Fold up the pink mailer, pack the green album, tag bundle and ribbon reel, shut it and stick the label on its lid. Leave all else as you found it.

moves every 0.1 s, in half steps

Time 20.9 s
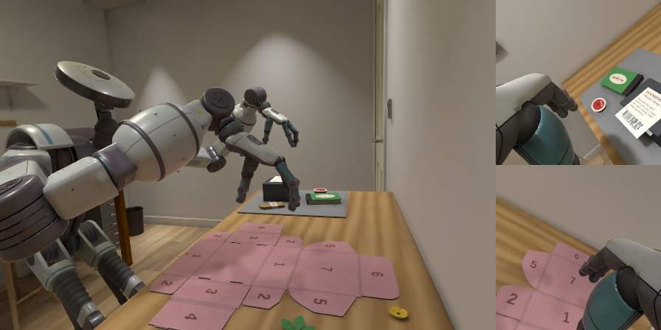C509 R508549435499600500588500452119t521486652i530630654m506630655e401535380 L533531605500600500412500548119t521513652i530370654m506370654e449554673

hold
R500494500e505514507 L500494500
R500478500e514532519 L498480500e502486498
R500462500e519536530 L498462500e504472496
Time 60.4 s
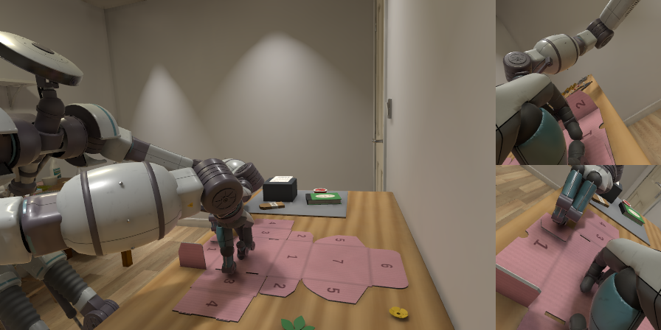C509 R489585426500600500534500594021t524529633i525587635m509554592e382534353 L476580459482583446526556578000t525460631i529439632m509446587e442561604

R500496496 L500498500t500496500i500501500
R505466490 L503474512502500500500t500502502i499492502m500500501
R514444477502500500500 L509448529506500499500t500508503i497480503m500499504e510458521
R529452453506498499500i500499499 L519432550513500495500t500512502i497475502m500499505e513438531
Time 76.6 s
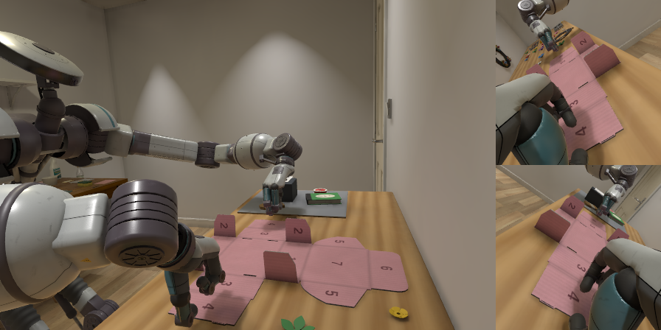C509 R475579379505599513533486593021t524529633i525587635m509554593e357534340 L517579497496599486533514593021t524471633i525413635m508446593e452540604

R498498500 L500498500
R500498500 L500498500
hold
hold
hold
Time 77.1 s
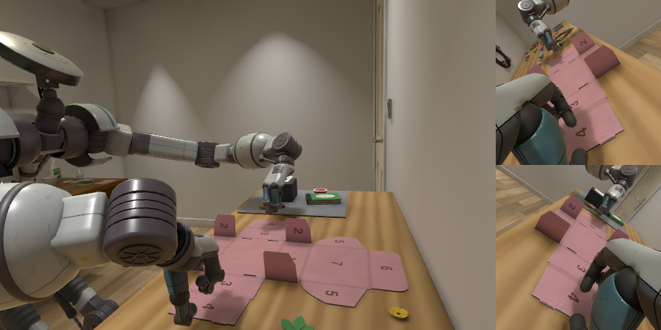C509 R475579379505599513533486593021t524529633i525587635m509554593e357534340 L517579497496599486533514593021t524471633i525413635m508446593e452540604

R500516504 L498516496
R501532508 L497532492
R501536510 L497536490
R503524508 L497526488
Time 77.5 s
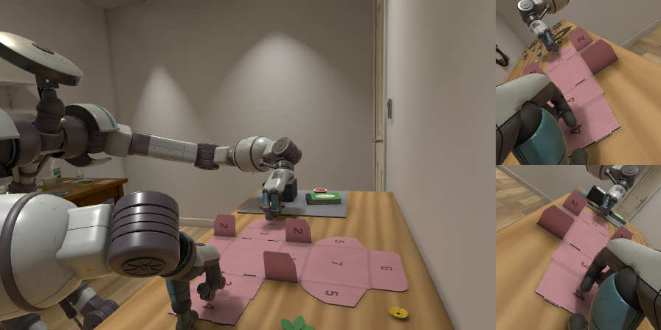C509 R475584380505599513533486593021t524529633i525587635m509554593e357536340 L517584496496599486533514593021t524471633i525413635m508446593e452542603

R505514513498500500500 L495514485502500500500
R506506517496500502500 L494506483504500498500
R506502519494500501500 L494506481506500497500
R508502521492500503500 L494506481508500497500e509488489
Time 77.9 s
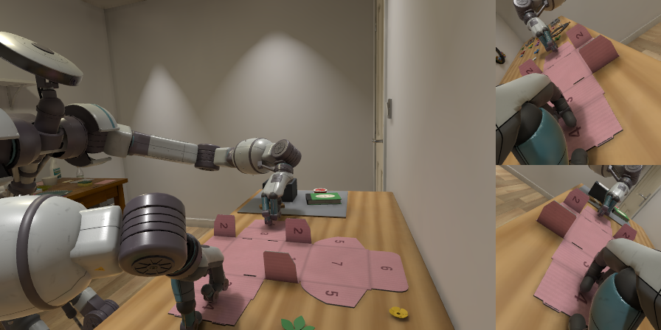C509 R476585383504599510533489594022t524528634i525587635m509554593e358537341 L516585493497599489533511594022t525472633i525413635m508446593e453542601

R506504519487498505500 L492506481513502495500
R506504517483498506500 L494504483517502496500t499498499
R505500513481500508500t500504498 L495502487519500494500t499496498
R505496513479500508500t500505497e522474502 L495498489521500492500t499495497
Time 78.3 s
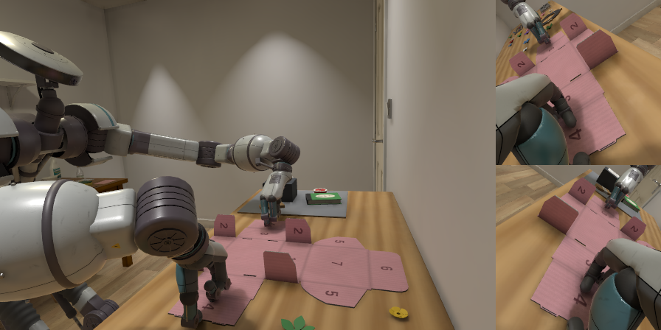C509 R476585384501600500533500594025t525525636i525587635m509554593e362534342 L515585492500600499533501594025t525475636i525413634m508446593e455538598

R503492510477498508500t499506496 L497492492523500492500t499493496
R501490508477498508500t499507495i499501501 L497490492525500492500i500499502
R503490510479500508500t499508495i499501501 L497490492523502492500t499494496
R505488513481500506500t499508495 L497490490519502494500t500493497i500502500m500500499
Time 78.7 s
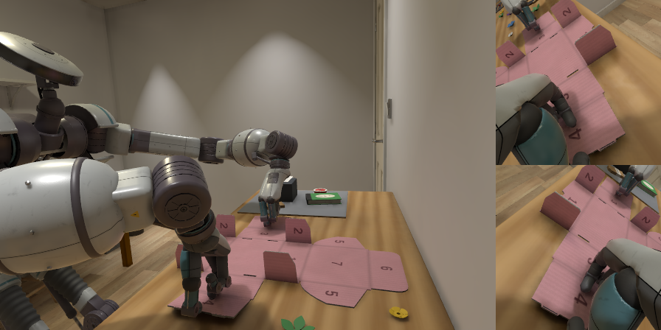C509 R476583384494598482532518593025t524526634i525587635m509554593e366529343 L515583492506598517533482593025t525475635i525413635m508446593e458534594

R505488515485500505500t500509495 L495490487515500495500t500491497i501505499m500501496
R506486517 L495486485t500490496i501506498
R506482519504498498500t500509496 L494480483496502502500t499496498i499498501m500500502e505488494
R508478521515498495500t499510495 L492478481485502505500t499495498
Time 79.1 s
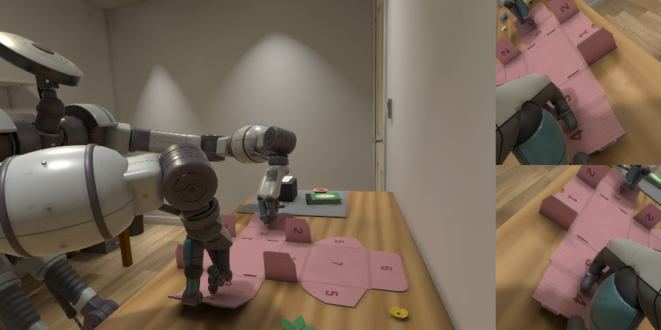C509 R477579385493597478532524592024t524526634i525588636m509554593e368527343 L515579491508597522532477592023t525475635i526417634m508446590e460531592

R506482521525498492500 L492480481475502508500t499494497m500499503
R506488519533500489500t499511495 L494486483469500513500t499492496i500498500
R510488523537500488500 L492486477464500515500t499491495
R513484529537498488500t500510497e486524499 L491482469462502514500t499491495
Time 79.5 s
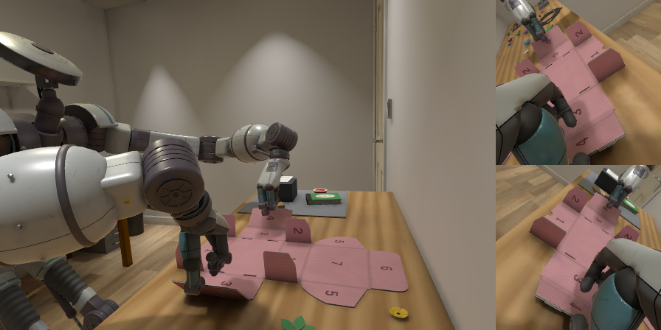C509 R478573388501600498533501594021t523530630i525588636m509554593e364530342 L514573488501600502533498594026t524475634i525413635m508446593e457534596

R515486534537498490500e490524501 L488482461462502514500t500490495
R515490530535500489500t501506501 L490488461466500515500
R510496517523500492500t501502503 L495500473479500510500
Rt501499504 L497506488
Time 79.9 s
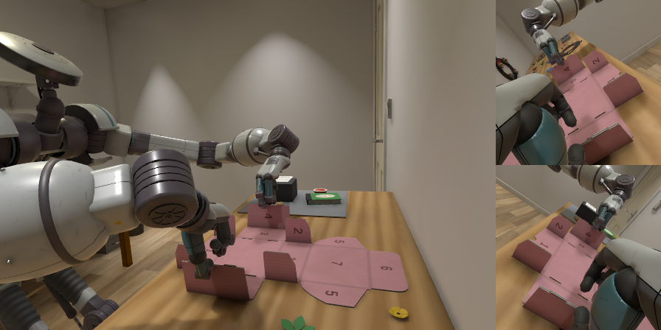C509 R480569395508598520532478592012t524538628i525588636m509554593e362534342 L511568481493598480533521592016t524465628i525412635m508446593e455540597

Rt501496504 Lt500501502
Rt501494504 Lt500503503
Rt501492505 Lt501505505
R502510502t501492505 Lt501506506
